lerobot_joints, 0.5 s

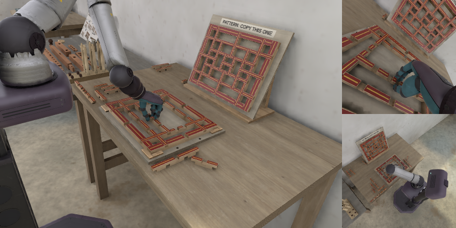R joints -35 67 -38 129 -21 -51 49, 443 -5 848, 3 1 -100, 100 -1 3, 9, tips 15 32 125, 23 56 125, 6 57 125, -10 43 56, -22 41 51. Torso joints 782. Base. Camera -10 -769 1377, 51 70 -50, 82 -57 3
{"j1.pos": -34.9, "j2.pos": 66.8, "j3.pos": -38.1, "j4.pos": 129.3, "j5.pos": -21.0, "j6.pos": -51.4, "j7.pos": 49.4, "grip.pos": 10, "thumb_x.pos": 14.9, "thumb_y.pos": 32.2, "thumb_z.pos": 124.6, "index_x.pos": 23.3, "index_y.pos": 56.2, "index_z.pos": 125.5, "middle_x.pos": 6.1, "middle_y.pos": 56.6, "middle_z.pos": 125.2, "ring_x.pos": -9.9, "ring_y.pos": 43.0, "ring_z.pos": 56.0, "little_x.pos": -21.7, "little_y.pos": 41.4, "little_z.pos": 50.8, "t1.pos": 781.9, "forward.pos": 0.0, "left.pos": 0.0, "turn_left.pos": 0.0}

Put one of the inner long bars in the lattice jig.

{"j1.pos": -34.9, "j2.pos": 67.1, "j3.pos": -38.0, "j4.pos": 129.1, "j5.pos": -20.9, "j6.pos": -51.3, "j7.pos": 49.5, "grip.pos": 15, "thumb_x.pos": 15.0, "thumb_y.pos": 28.8, "thumb_z.pos": 124.7, "index_x.pos": 23.5, "index_y.pos": 59.7, "index_z.pos": 125.5, "middle_x.pos": 6.4, "middle_y.pos": 59.8, "middle_z.pos": 125.3, "ring_x.pos": -10.0, "ring_y.pos": 43.2, "ring_z.pos": 55.8, "little_x.pos": -21.3, "little_y.pos": 41.4, "little_z.pos": 50.8, "t1.pos": 781.9, "forward.pos": 0.1, "left.pos": 0.0, "turn_left.pos": 0.0}
